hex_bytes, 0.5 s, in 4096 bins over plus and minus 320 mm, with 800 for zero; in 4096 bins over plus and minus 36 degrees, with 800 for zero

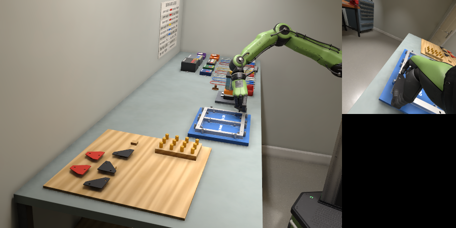R 373 538 1500, 23 97 -6, -21 -1 -98, 33, tips 16 14 110, 15 79 111, 6 45 65, -10 43 57. Base. Camera 592, 3 36 93, 100 -7 0

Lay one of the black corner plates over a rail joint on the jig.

7D1820864815722800D22800800800800800800800800800800800800800800800
